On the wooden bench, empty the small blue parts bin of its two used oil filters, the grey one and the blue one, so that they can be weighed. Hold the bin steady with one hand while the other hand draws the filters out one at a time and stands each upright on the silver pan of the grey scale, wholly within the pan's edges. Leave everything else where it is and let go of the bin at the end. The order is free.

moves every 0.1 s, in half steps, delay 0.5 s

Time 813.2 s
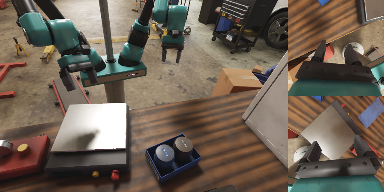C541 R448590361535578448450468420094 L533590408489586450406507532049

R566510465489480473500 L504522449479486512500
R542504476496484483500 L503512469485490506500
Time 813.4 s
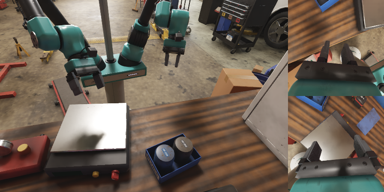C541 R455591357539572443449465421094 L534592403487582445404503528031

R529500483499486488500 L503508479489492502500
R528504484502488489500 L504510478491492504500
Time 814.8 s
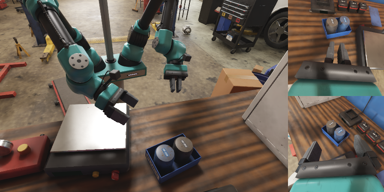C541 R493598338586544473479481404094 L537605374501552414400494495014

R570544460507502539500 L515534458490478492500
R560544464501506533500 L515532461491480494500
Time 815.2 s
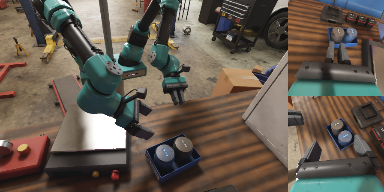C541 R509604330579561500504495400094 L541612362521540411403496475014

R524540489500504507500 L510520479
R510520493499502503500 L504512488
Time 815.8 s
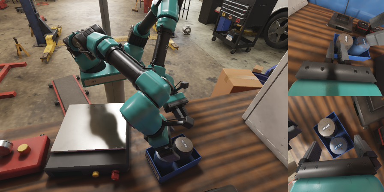C541 R526618320556583501501500400094 L545622350541531414410499457014

R498512501 L501520497
R494524502 L502540492
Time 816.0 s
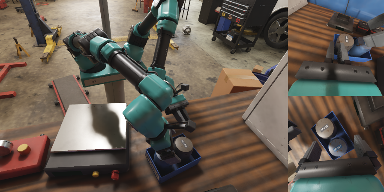C541 R527620319556583500500500400094 L546623349541531414410499457014

R491532501 L505544482
R491530501 L510538476
R493530500 L510534476500498500500
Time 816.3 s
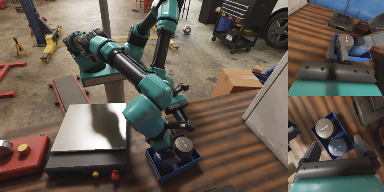C541 R527620319556583500500500400094 L546623349541531414410499457014

R496526501 L510528479
R497524499 L508524483
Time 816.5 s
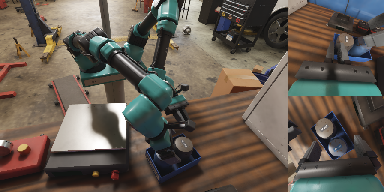C541 R527621319556583500500500400094 L546625349540531414410499457014

R498522501 L508520487
R498522501 L504510492
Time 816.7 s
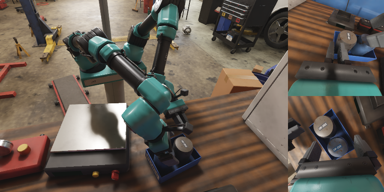C541 R526624320556583500500500400094 L546630347540531414410499457014

R500520500 L501508497502500499486
R502518499
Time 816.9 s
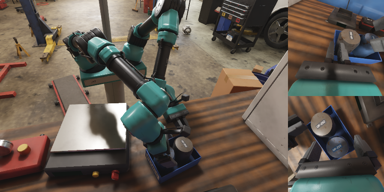C541 R525628320556583500500500400094 L547634344541531414410499457014

R502514499
R500508500
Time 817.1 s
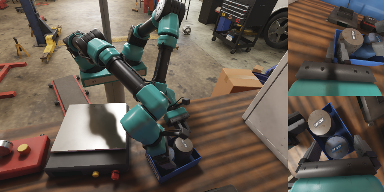C541 R525630320556583500500500400094 L548636342541531414410499456014

L500508500
hold
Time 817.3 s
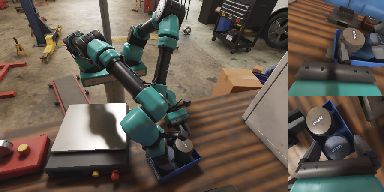C541 R525632320556583500500500400094 L549637342541531414410499456014

R500500500500498500464
hold
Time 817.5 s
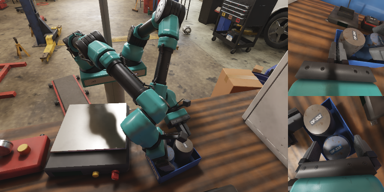C541 R525634320556583500500500400094 L549637341541531414410499456003

hold
hold
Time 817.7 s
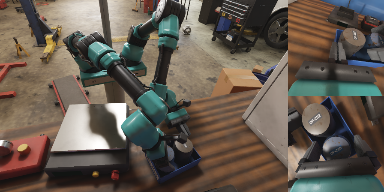C541 R525635320556583500500500400094 L549637341541531414410500457002

hold
hold
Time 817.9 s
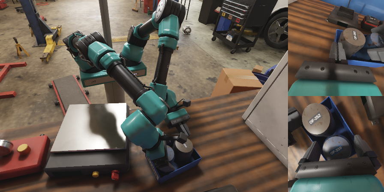C541 R525635320556583500500500400094 L549637341541531414410500457002

hold
hold
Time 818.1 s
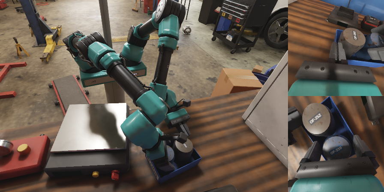C541 R525635320556583500501500400085 L549637341541531414410500457002

R500478500 L500506500
R500452500
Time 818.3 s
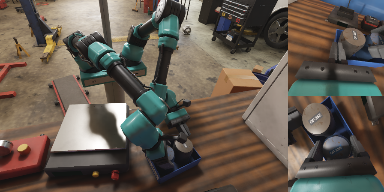C541 R525635320556583500501500400075 L549637341541531414410500457002

R500424500 L500504500
R497414502
R475410512500502500500
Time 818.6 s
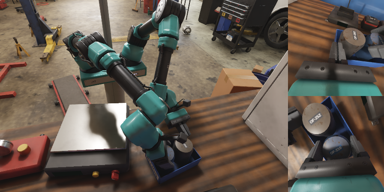C541 R525635320556583500501500400075 L549637341541531414410500457002

R448420523500506500500
R426442533500508500500
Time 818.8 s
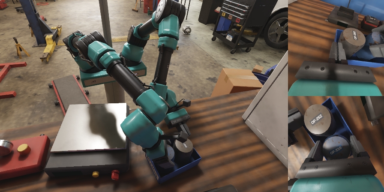C541 R525632320556583501501500400074 L549637341541531414410500457002

R411466543500508500500
R404484548500508500500
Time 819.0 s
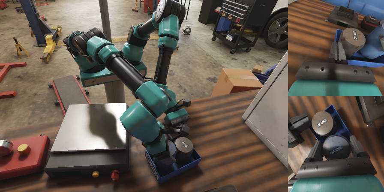C541 R525624320556583501501500400074 L549637341541531414410500457002

R403490549501510502500
R404496548501510502500
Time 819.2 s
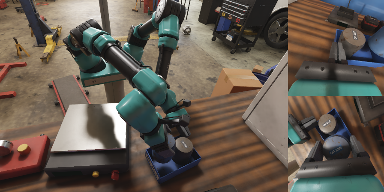C541 R521615322556583500500500400074 L549637341541531414410500457002

R403498546501510502500
R403500546501512502500
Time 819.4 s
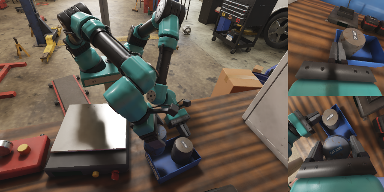C541 R512609326556583498496500400074 L549637341541531414410500457002

R404498548500512500500
R403498546502510499500 L498504501
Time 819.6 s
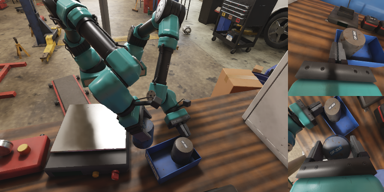C541 R502608331556583495493499400074 L549637341541531414410500457002

R403498546503510501500
R403500546501510502500
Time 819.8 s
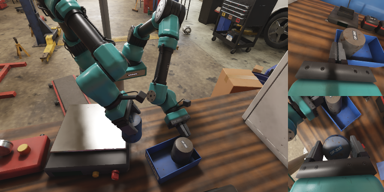C541 R491608336556583493489499401074 L549637341541531414410500457002

R408502545500510500500
R411508543500508500500
